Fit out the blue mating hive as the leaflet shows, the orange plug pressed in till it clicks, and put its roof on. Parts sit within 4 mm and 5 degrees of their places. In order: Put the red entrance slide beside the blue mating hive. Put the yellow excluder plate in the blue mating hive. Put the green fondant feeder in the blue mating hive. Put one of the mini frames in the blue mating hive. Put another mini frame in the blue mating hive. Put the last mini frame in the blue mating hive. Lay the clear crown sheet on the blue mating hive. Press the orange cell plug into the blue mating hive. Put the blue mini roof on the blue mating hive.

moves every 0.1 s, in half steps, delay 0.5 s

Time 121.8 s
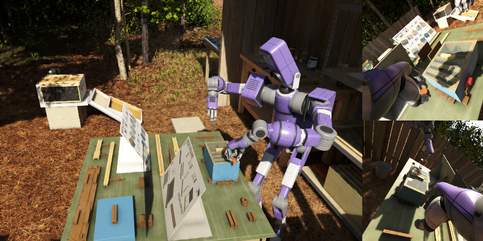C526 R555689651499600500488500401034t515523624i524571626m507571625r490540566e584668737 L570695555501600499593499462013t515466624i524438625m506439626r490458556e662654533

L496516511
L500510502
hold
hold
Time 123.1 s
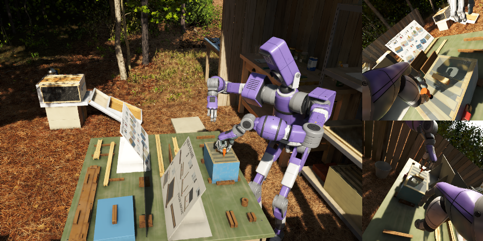C526 R555689651499600500488500401034t515523624i524571626m507571625r490540566e584668737 L563699574498600501593502462013t515466624i524438625m506439626r490458556e655657537

L500520500
L500518500
L500524500t505473489i497515495r500499500
L500530500
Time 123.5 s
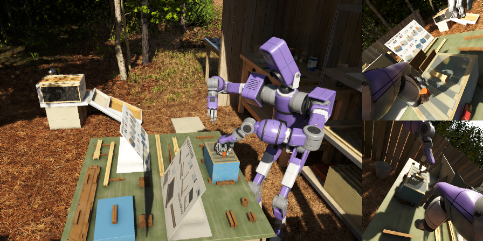C526 R555689651499600500488500401034t515523624i524571626m507571625r490540566e584668737 L563704574498600502593503462013t515466624i524438625m506439626r490458556e656660537

Lt503472488i497514495
hold
L500522500
L500514500
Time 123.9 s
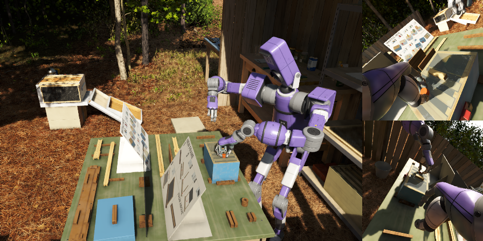C526 R555689651499600500488500401034t515523624i524571626m507571625r490540566e584668737 L563706574497600502593504462012t515466624i524438625m506439625r490458556e656661537

L500506500
L500500500
hold
L500500500
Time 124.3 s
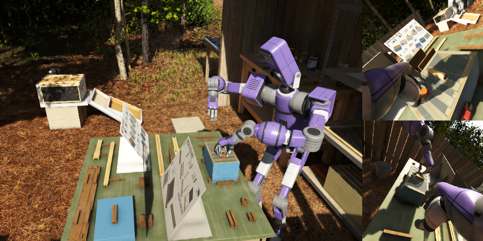C526 R555689651499600500488500401034t515523624i524571626m507571625r490540566e584668737 L563706574497600501593504462013t515466624i524438625m506439625r490457556e656661537

hold
hold
Lt502486495i499507498m500507497
L500498500t500499500i500501500m500501500
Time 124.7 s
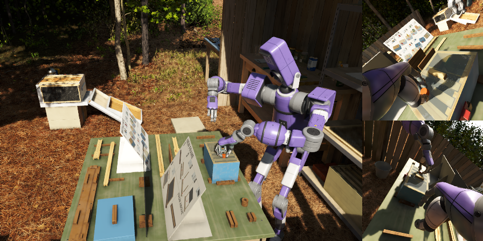C526 R555689651499600500488500401034t515523624i524571626m507571625r490540566e584668737 L563706574497600502593503462013t514466624i524438625m506439626r490457556e656661537

Lt500501500i500499500m500499500
Lt500501500i500498500m500498500
Lt500501500i500498500m500498500
Lt500502500i500497500m500497500
L500500500t500509500i500493500m500492500r500502504
Lt500508500i500495500r500501505
Lt501505500m500496500r500501505
Lr500501505
R501496492 L500492500r500501505
R500488474 L500472500r500501504
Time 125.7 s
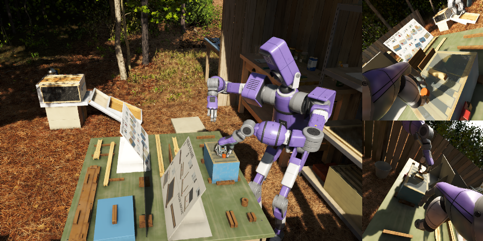C526 R555689651499600500488500401034t515523624i524571626m507571625r490540566e584668737 L563706574498600502593503462021t514470624i524434626m506435626r490457556e656661537

R500480451 L506454487e507472493
R499474435 L519456456500498500500e526472484
R501470431 L532466426500496500500e545480476
R502474441 L542486410500496498500
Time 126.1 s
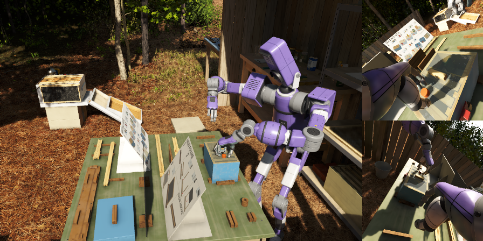C526 R555689651499600500488500401034t515523624i524571626m507571625r490540566e583668737 L563706574498600502593503462032t515477624i524430626m506430626r490459563e656661537

R501484459 L545498403500496498500
R501492482 L544506401500496498500
L544506401500494498500
R500500500 L546506401500494498500
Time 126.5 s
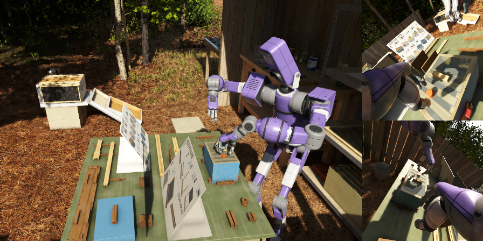C526 R555684640499600500488500401034t515523624i524571626m507571625r490540566e572658731 L565698568497600501593503463032t515477624i524430626m506430626r490460566e661656534

L543506406498496498500e541498489
L540506410498496498500e535498492
L534504425498496498500e523498494
L527504443500496498500e516500497
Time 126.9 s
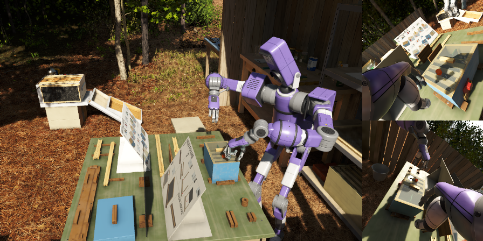C526 R555681633499600500488500401034t515523624i524571626m507571625r490540566e568654727 L574697548498600501594502466032t515477624i524430626m506430626r490460566e672657530

L518504461
L507502481
hold
hold
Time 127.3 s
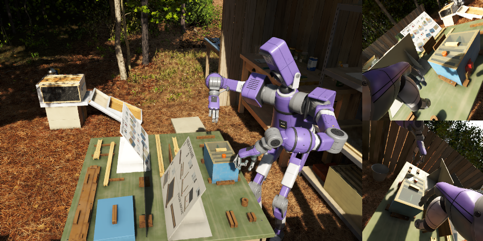C526 R555681633499600500488500401034t515523624i524571626m507571625r490540566e568654727 L583698529499600500595501469032t515477624i524430626m506430626r490460566e679657529

hold
L500500500
hold
B499499502
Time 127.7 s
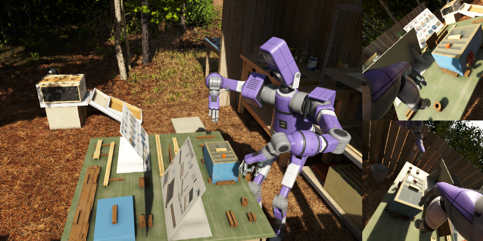C526 R555681633499600500488500401034t515523624i524571626m507571625r490540566e568654727 L586699523500600500596500470032t515477624i524430626m506430626r490460566e680657529

B496498505
B492496510
B488494515
B484492521
B481491525
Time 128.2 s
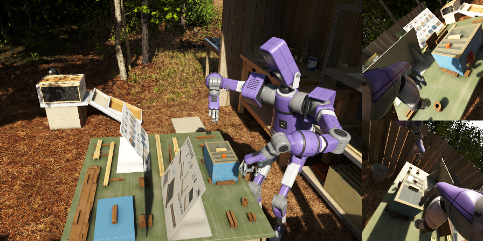C526 R555681633499600500488500401034t515523624i524571626m507571625r490540566e568654728 L586699523500600500596500471032t515477624i524430626m506430626r490460566e680657529

B478489529
B474487534
B470485539
B467483543
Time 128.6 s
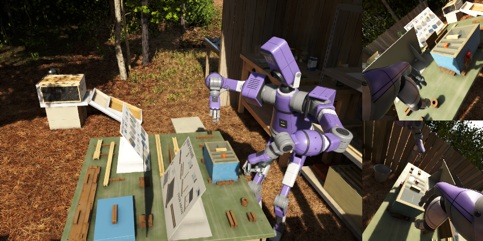C526 R557681633499600500492500400034t515523624i524571626m507571625r490540566e567654728 L593699524500600500597500474032t515477624i524430626m506430626r490460566e687657534

B464481548
B462480551
B459479555
B456477558
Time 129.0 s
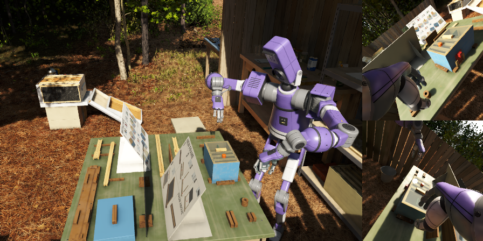C526 R563681634499600500501500400034t515523624i524571626m507571625r490540566e563654729 L608699528500600500599500484032t515477624i524430626m506430626r490460566e701657547

B453475562
B451473566
B449472569
B446470572
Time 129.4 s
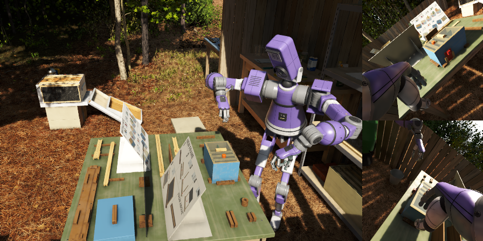C526 R571681635499600500516500401034t515523624i524571626m507571625r490540566e558654730 L632699538500600500600500498032t515477624i524430626m506430626r490460566e720657570

B443468577
B442468578
B440467580
B439466582
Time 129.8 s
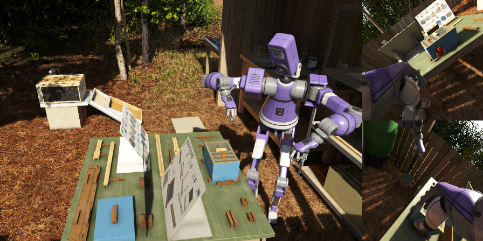C526 R581681639499600500534500406034t515523624i524571626m507571625r490540566e551654729 L659699555500600500599501517032t515477624i524430626m506430626r490460566e740657602

B437465585
B436464586
B435463588
B435462588
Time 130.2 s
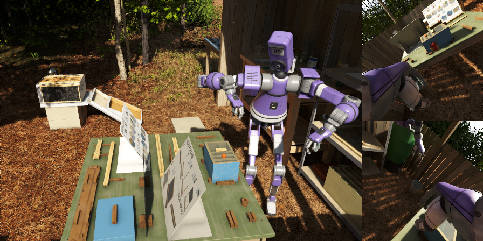C526 R592681647499600500554500416034t515523624i524571626m507571625r490540566e542654727 L687699581500600500592501538032t515477624i524430626m506430626r490460566e755657646

B433461591
B433462591
B432461593
B431461593
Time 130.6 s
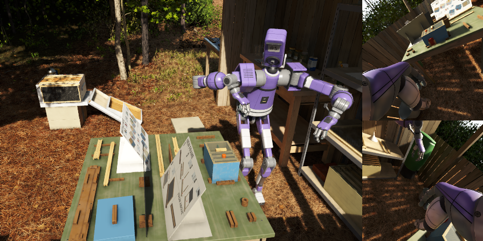C526 R602681657499600499573500432034t515523624i524571626m507571625r490540566e534654723 L710699617500600500580501560032t515477624i524430626m506430626r490460566e760657696

B431461593
B432461592
B433461592
B433461591
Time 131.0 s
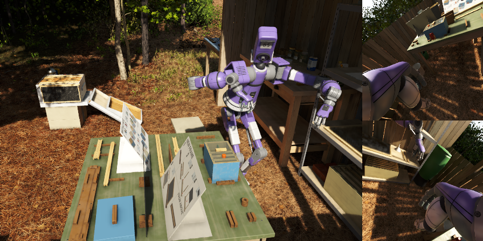C526 R610681670500600499588500453034t515523624i524571626m507571625r490540566e526654716 L724699660500600500562501579032t515477624i524430626m506430626r490460566e752657749

L500500498 B433462591
B434463589
B435464587
B438465584
